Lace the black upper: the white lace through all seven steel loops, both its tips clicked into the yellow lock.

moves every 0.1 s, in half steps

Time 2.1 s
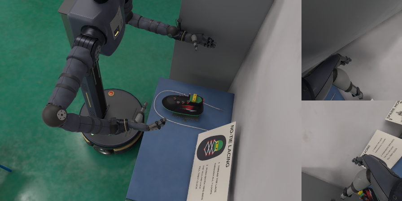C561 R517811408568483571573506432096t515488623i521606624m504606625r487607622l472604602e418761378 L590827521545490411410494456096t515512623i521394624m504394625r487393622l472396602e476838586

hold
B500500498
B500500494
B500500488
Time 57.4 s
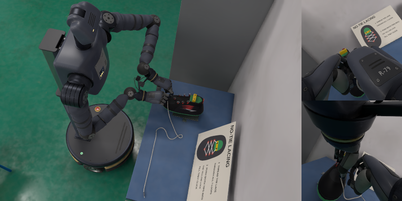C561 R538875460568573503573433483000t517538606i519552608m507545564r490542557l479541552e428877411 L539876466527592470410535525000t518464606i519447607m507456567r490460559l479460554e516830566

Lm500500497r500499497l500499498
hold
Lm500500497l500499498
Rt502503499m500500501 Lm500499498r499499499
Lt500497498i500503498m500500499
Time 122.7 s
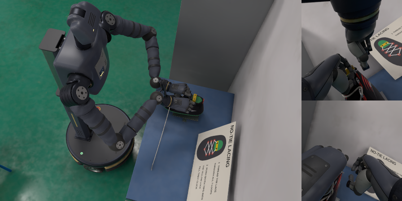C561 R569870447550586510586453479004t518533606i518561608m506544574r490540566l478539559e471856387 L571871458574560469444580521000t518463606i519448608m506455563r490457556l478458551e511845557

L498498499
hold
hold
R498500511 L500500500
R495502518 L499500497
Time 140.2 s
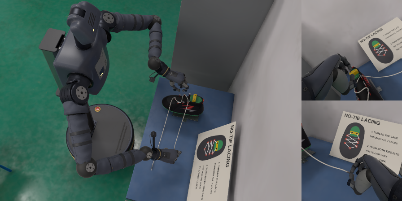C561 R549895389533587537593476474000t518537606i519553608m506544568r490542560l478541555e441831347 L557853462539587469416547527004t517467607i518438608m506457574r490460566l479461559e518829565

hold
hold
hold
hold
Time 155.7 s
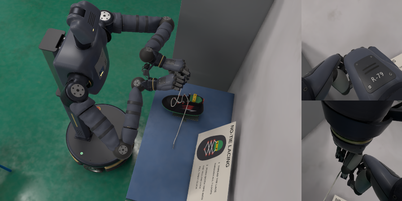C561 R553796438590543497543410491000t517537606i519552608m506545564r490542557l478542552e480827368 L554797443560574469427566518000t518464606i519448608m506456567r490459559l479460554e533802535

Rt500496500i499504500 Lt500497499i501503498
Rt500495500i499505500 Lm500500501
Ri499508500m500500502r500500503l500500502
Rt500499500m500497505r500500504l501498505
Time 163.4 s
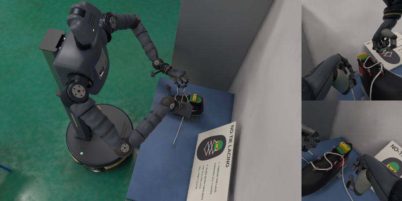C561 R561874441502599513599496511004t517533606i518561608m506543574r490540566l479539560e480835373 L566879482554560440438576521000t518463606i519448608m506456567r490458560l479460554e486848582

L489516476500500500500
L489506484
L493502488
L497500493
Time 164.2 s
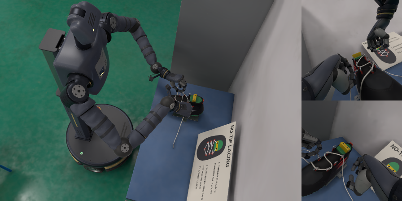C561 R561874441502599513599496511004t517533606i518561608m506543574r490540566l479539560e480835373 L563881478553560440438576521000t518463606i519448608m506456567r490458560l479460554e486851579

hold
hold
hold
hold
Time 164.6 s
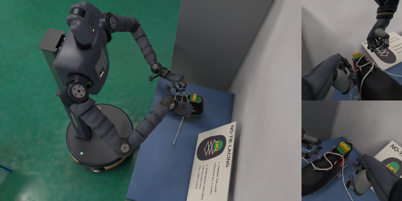C561 R561874441502599513599496511004t517533606i518561608m506543574r490540566l479539560e480835373 L563881478553560440438576521000t518463606i519448608m506456567r490458560l479460554e486851579

hold
hold
R496500507497506498500
R490498515494514494500 L499498497
R483496523492522490500
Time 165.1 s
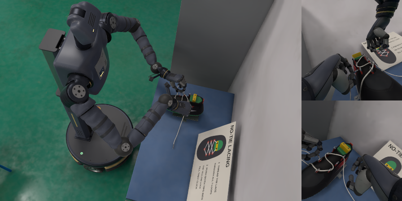C561 R559873443506599510600494504004t517533606i518561608m506543574r490540566l479539560e481836374 L563881477553560440438576521000t518463606i519448608m506456567r490458560l479460554e486851579

R480494528490528486500 L498498496501502498500
R480494532491530485500 L498500496
R480494532489530484500 L498500496501500498500
R480496532488532485500 L498498496
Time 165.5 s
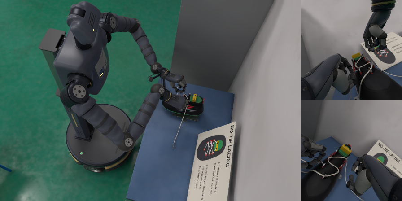C561 R555872449519598499597482482004t517533606i518561608m506543574r490540566l479539560e483841382 L563881477554560440439577522000t518463606i519448608m506456567r490458560l479460554e486851579

R480496532490532486500 L496498495503500499500
R482496531490530486500 L496498495
R486498534489526488500e521508561 L497498493
R499504539494518491500e520502558 L496498491
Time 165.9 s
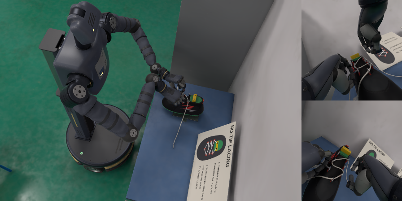C561 R553871456527596488589471464004t517533606i518561608m506543574r490540566l479539560e487844395 L562880475554560441440576523000t518463606i519448608m506456567r490458560l479460554e487851579

R509512541496508495500 L496498488
R512514534 L496500488
R510510525 L495500490
R506506513500500500500
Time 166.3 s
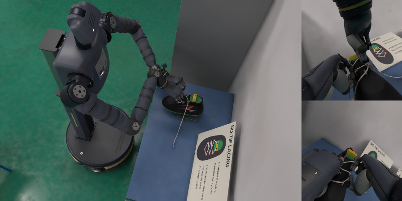C561 R555874463527595486588469463004t517533606i518561608m506543574r490540566l479539560e489845404 L561880473554560441440576523000t518463606i519448608m506456567r490458560l479460554e487852577

L498498499
hold
hold
hold
R502506508
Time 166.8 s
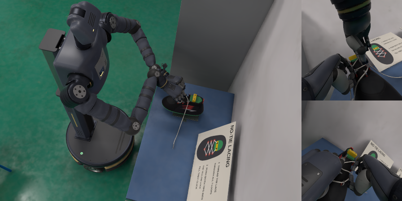C561 R555874463527595486587469463004t517533606i518561608m506543574r490540566l479539560e489845404 L561880473554560441440576523000t518463606i519448608m506456567r490458560l479460554e487852577

R504512517
R506516520 L498500499
R506518520
R506518516 Lt500498499i501503498m500500501r500500501l500500501
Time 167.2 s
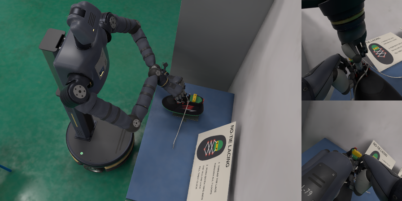C561 R557878467527595486588469463004t517533606i518561608m506543574r490540566l479539560e489846409 L561880473554560441440576523000t518463606i519448608m506456567r490458560l479460554e487852577

R506514509
R505512503
R504510500
hold
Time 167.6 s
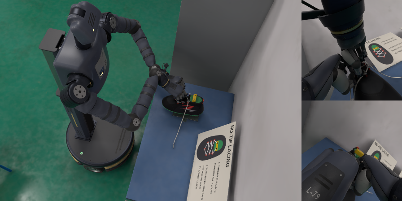C561 R558880468527595486588469463004t517533606i518561608m506543574r490540566l479539560e489846410 L561880473554560441440576523000t518463606i520448608m506456568r490458561l478460555e487852577

R500502500
Rt500504501i500495500
hold
Rt500504500i500494499
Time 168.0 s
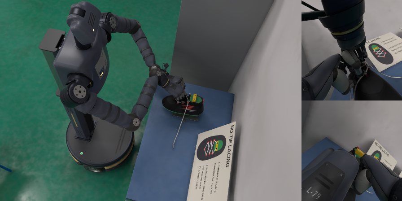C561 R558881468527595486588469463000t517536607i518557608m506543574r490540566l479539560e489847410 L561880473554560441440576523000t518463606i520448608m506456568r490458561l478460555e487852577

Rt500499500i501494500
Rt500498499i500499499
Rt500500498i500499498m500500499r500500499l500500499
Rt501505497i501495497m500500497r500500497l501500497
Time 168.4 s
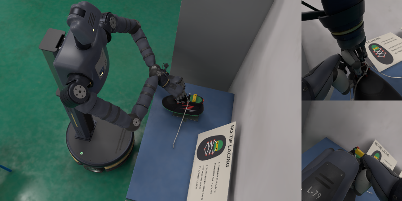C561 R558881468527595486588469463000t517535605i519554607m506543574r490540566l479539559e489847410 L561880473554560441440576523000t518463606i520448608m506456568r490458561l478460555e487852577

Rt501506498
Rt500501501i500498501m500500501r500500501l500500501
Ri500501500r500500502
Rt500503499i500498498m500500499r500500499l500501500
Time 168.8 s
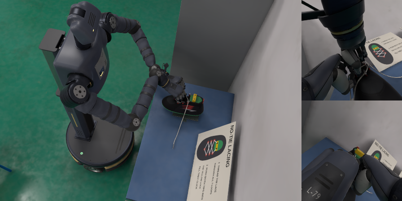C561 R558880468527595486588469463000t518537606i519552607m507543573r490540565l478539559e489847410 L561880473554560441440576523000t518463606i520448608m506456568r490458561l478460555e487852577

Rm500500497r500500497l501500497 Lt500499500i500502499
Ri500497499l501500497 Li500501500
Rt501504499m500500497r500500497l500500498 Lt500501500i500499500
Ri501496498m500500497l500501498 Lt500502500i500498500
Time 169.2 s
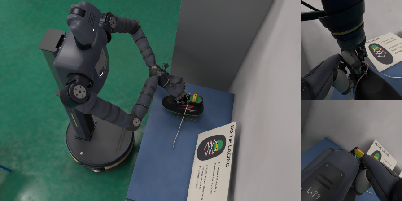C561 R558881468527595486588469463000t518537606i519552607m507543569r490540562l479539556e489847410 L561880473554560441440576523000t518464606i520447608m506456568r490458561l478460555e487852577

Rt501506498i501495498r500501498 Lt500504500i500496500
Ri501494497m500500497r500501498l500501498 Lt500505500i499492500m500500501r500500501l500500501
Rt501507496l500501498 Lt500502500m500500504r500500502l500500502
Rt501508496i502493496m500501498r499501498 Li499496500m500500505
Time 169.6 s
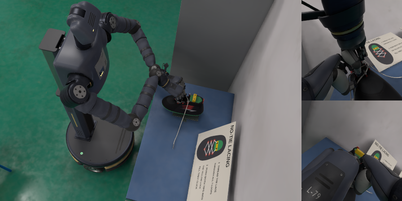C561 R558880468527595486588469463000t518538606i519552608m507543566r490541559l478541553e489847410 L561880473554560441440576523005t518468606i519440608m506456570r490458562l478460556e487852577

Rt501509495i502492495m500501498r499501498l500501498 Li499499500r500500502l500500502
L497498501497500501500m500500503r500500502
R501498503499498502500t501508496m500501498r500501498 L495496504492500505500l500500502
R499496497491498506500t501507497i501494496m500501498l500500499 L491492506484498511500r500500502l501500501
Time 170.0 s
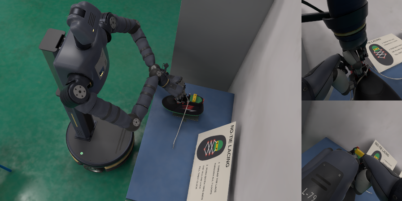C561 R558880468526595485588470463000t517538606i519552608m507545564r490542557l478541552e489846410 L560880473552559439437576519004t518467606i518439608m506457574r490458564l478460558e486852578

R498492492481496512500r500501498 L489490502476498515500r500501501e491502506
R496490488476492515500i501493495e520476506 L488488497472496518500r500501501l501501501e492504502
R494490487476492515500e518474505 L487488494474494519500r500501501
R494488484481494512500t502507496 L489488488479496518500
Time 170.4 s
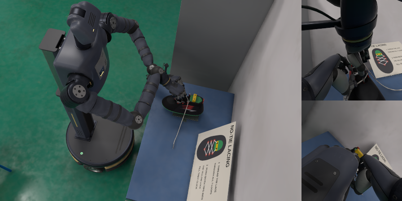C561 R556878465517594470593474473000t517538606i519552608m507545563r490543556l478541551e493842411 L557877472547553429427568503004t518467606i518439608m506457574r490459566l479461559e484853578

R493488481487496509500 L490490482485498512500
R492488476494500506500t502508496i502492495 L492492476493500507500
R491488473 L492492471
R491488473501500503500 L494492468502502501500
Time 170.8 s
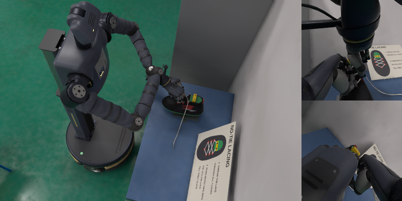C561 R554876460514593467594476474000t517538606i519552608m507545563r490543556l478541551e493841408 L555875467544552427424565500004t518467606i518439608m506457574r490460566l479461560e484855575

R489488472501500503500 L494492468503502502500
R489488472 L493492470
R490490475499502502500i502492494 L495494471501500503500
R493492481t501509495 L496498473
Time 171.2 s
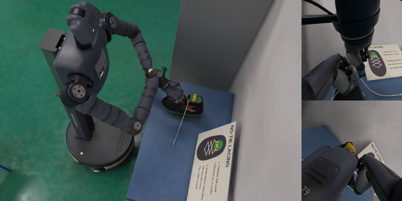C561 R552873454513593466594478474000t517538606i519552608m507545563r490543556l478541551e492841402 L554874460543554427422563501004t518467606i518439608m506457574r490460566l479461560e487857571

R497494486 L500500478501502503500
R497496493502500501500 L504504486e513500491
L504504490500500500500e509500494
hold
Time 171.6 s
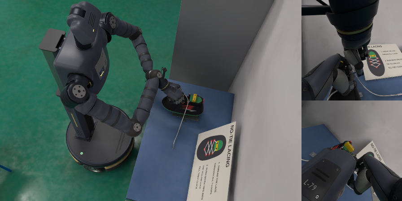C561 R552873453512594467594478473000t517538606i519552608m507545563r490543556l478541551e491841400 L554874457542554427422562502004t518467606i518439608m506457574r490460566l479461560e489857568

L500500500
R500500500
hold
Lt499496500i500504500
Lt499495500i500505500
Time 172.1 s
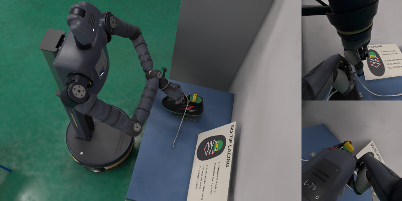C561 R552873453512594467594478473000t517538606i519552608m507545563r490543556l478541551e491841400 L555875457542554427422563502002t517465606i518441608m506457574r490460566l479461560e489857568

Lt500496500i501505500
Lt500498500i500505500
Li500505500
Lt500498500i500504500
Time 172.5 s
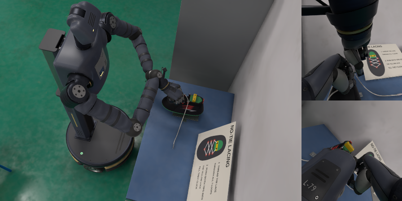C561 R552873453512594467594478473000t517538606i519552608m507545563r490543556l478541551e491841400 L554875457542554427422563502000t517463606i519447609m507457574r490460566l479461560e489857568

Lt500502500i500501499
Lt501499499i501503498m500500499r500500499l500500499
Lt501497497i501505496m500500497r500500497l500500497
Lt501496497l501500497
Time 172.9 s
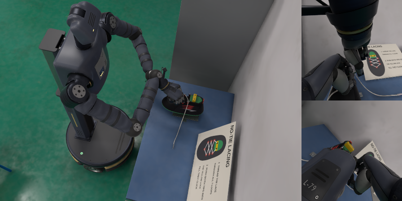C561 R552873453512594467594478473000t517538606i519552608m507545563r490543556l478541551e491841400 L555875458542554427422563502000t518463606i519448608m507456572r490460564l479461558e489857568

Lt500494497i501506497m500500497r500500497
Rt501506497i501493496 Lm500500497r500500497l501499497
Rt500502499i500498499 Lm500500497
Rt500499500i500501500 Lm500500497r500500497
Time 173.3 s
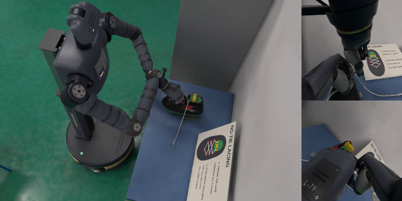C561 R552873453512594467594478473000t517538606i519552608m507545563r490543556l478541551e491841400 L554875457542554427422563502000t518463606i519448608m507456569r490460561l479460555e489857568

Rt500498500i500502500 Lm500500497r500500497l500500498
Rt500496500i500504500
Rt500495500i499505500 Lm500500497r500499497l500500498
Ri499507500m500499505r500498504l500500503
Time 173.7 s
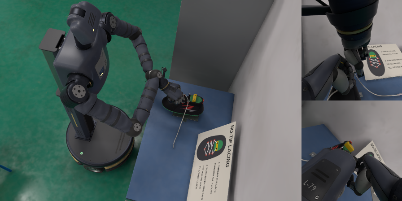C561 R552873453512594467594478473002t517534606i519556608m507545563r490543556l478541551e491841400 L555874457542554427422563502000t518463606i519448608m507456565r490459557l479460552e489857568

Rt500498500m500498507r500499504l500499503
Rm500498507r500498507l501498506 Lm500499498r499499499l500499499
Rm499500506l501499503
Rm499500505r500500504l500500503
